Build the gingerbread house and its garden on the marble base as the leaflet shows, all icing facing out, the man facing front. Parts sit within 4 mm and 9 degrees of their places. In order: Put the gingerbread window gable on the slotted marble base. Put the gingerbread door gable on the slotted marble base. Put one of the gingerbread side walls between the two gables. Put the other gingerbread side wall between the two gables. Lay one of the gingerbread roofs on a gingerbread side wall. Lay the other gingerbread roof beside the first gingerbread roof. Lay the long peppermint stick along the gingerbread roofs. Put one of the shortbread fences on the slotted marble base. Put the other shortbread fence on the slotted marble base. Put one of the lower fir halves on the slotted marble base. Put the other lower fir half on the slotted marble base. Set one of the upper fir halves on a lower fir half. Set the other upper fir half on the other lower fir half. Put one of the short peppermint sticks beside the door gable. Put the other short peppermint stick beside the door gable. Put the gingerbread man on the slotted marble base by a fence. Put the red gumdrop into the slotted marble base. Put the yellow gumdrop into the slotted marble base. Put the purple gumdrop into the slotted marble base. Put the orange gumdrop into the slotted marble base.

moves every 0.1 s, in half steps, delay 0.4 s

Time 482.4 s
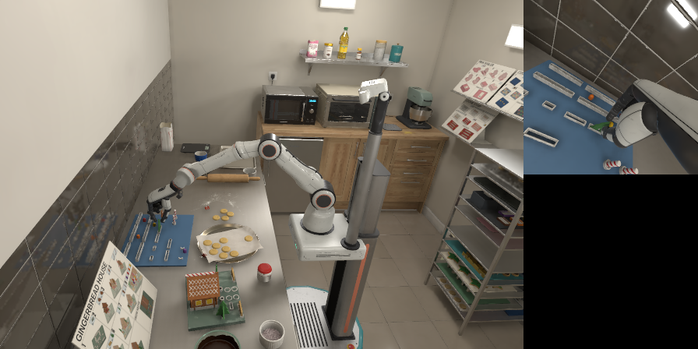C527 R387755605494600500400494497002t521549677i522583679m509562605r486557594l470556584e518651609

Rt501505498i501494498m500500499r500500498l500500499
Rt501509496i502490496m500499495r500500496l500500496
R502496501t501512496i502490496r500500496l501500496
R504478500m500500495r500500496l501501496
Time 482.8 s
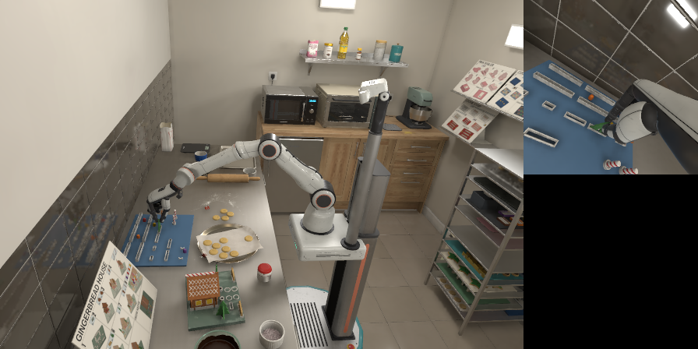C527 R387755605494600500400494497000t521553677i523577679m509562605r486557594l470556584e518651609

R507458499500502500500i501490496m500500495r500500496l501501496
R520448488500510500500r500500496
R537456478500518500500t501510497m500500496r500501496l500501497
R549472468500522500500m500500496r500501496l500501497
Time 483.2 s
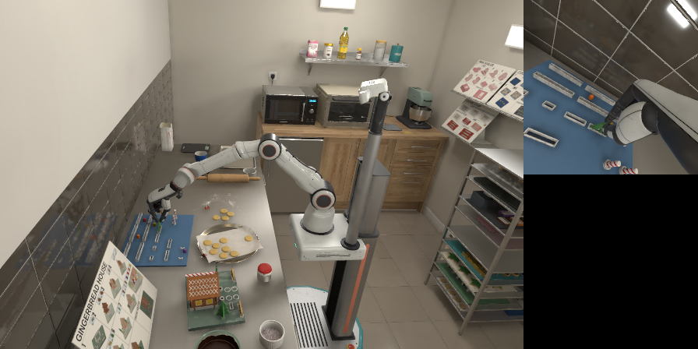C527 R387755605494600500400494497000t521554676i524576678m509561601r486557590l470556581e518651609

R556486462501524498500
R558496458501526498500m500500496r499501496l500501497
R561492451501528498500
R567486445501530496500m500501497r499501497l500501498
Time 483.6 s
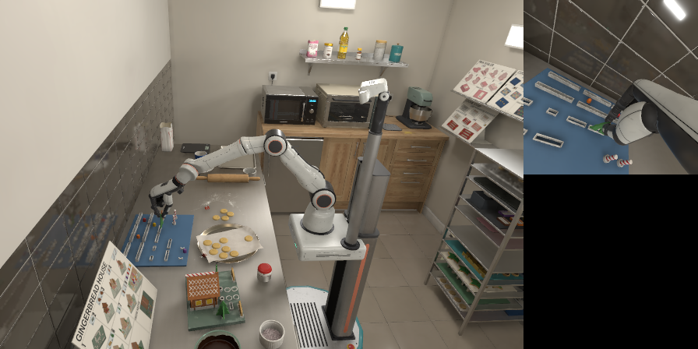C527 R392745602493600500400493507000t521554676i523576678m509562596r486558585l470557577e524644607

R573482441503532497500
R578480434503536499500m500502498r500502499
R582476429501538498500
R582474429501536496500
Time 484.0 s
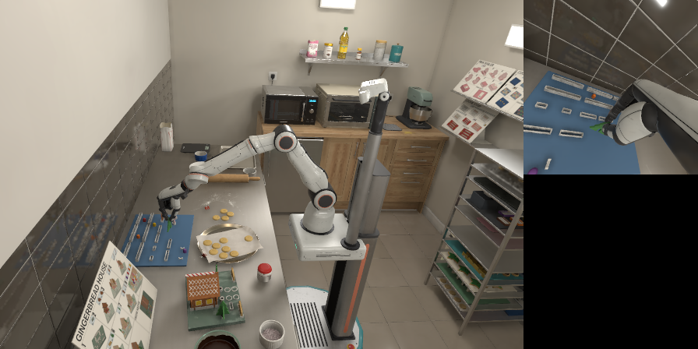C527 R405744592493600500404494527000t521554676i523576678m509562591r486559581l469559573e533637602

R581476431501536496500
R583476428501538496500
R583480428500538496500
R580482429500536496500
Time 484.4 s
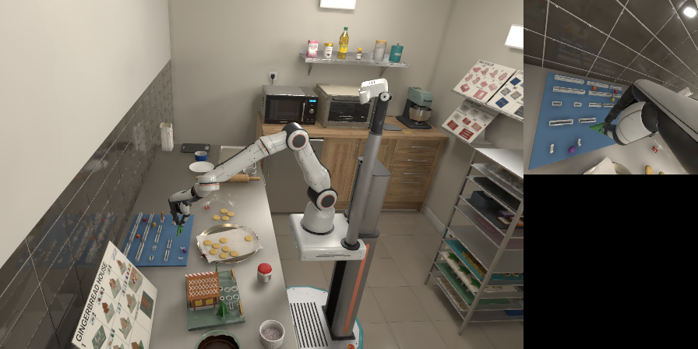C527 R421739578493600502415493551000t521554676i523576678m509564589r486560580l469559573e544631595

R581484427500536494500
R578486423500538496500
R574494422500538496500
R572500423500536494500
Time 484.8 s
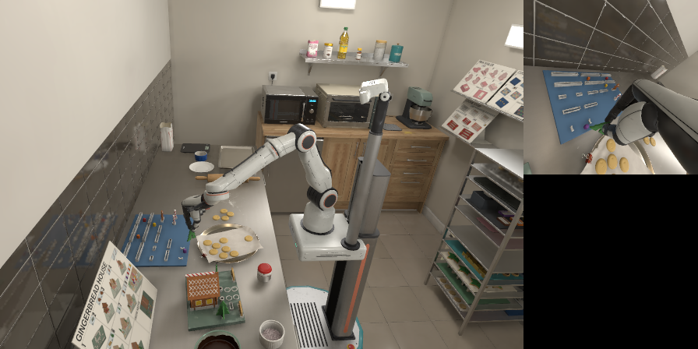C527 R439734562493600504432493573000t521554676i523576678m509564589r486560580l469559573e550630588

R571506419500538496500
R568512417500538496500
R555518427500532496500
R540520443500524496500
